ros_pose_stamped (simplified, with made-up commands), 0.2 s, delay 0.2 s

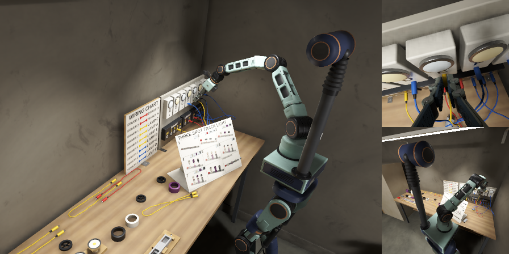R 761 -110 256, 53 14 -83, 24 -97 0, 10. Base. Camera -374 1336 1036, 55 -69 -48, -74 -66 10
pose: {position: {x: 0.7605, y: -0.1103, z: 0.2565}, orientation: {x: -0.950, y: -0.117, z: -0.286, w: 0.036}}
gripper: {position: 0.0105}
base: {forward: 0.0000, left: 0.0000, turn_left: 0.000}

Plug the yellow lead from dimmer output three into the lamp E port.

pose: {position: {x: 0.7607, y: -0.1100, z: 0.2563}, orientation: {x: -0.947, y: -0.117, z: -0.298, w: 0.038}}
gripper: {position: 0.0207}
base: {forward: 0.0002, left: 0.0000, turn_left: 0.000}
